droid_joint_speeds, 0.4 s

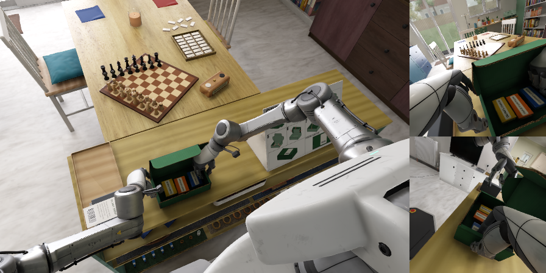R joints 60 40 -109 74 -33 29 93, 503 -88 783, -19 1 -98, 5 100 0, 0, tips 16 38 134, 18 57 134, 7 49 68, -12 47 60. L joints 39 54 -88 116 -4 -50 114, 515 128 856, 1 -34 -94, -100 0 -1, 39, tips 12 -13 134, 16 -90 135, 7 -47 81, -11 -44 71. Torso joints 846. Base. Camera 73 176 1779, 50 -29 -82, -43 -90 6

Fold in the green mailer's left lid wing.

[0.00, 0.00, 0.00, 0.00, 0.00, 0.00, 0.00, 1.00, 0.000, 0.000, 0.000, 0.000, 0.000, 0.000, 0.000, 0.000, 0.000, 0.000, 0.000, 0.000, -0.07, -0.10, 0.01, -0.06, 0.00, -0.08, 0.04, 0.66, 0.000, 0.000, 0.000, -0.001, 0.004, 0.000, 0.000, 0.000, 0.000, 0.000, 0.000, 0.000, 0.000, 0.000, 0.000, 0.000]
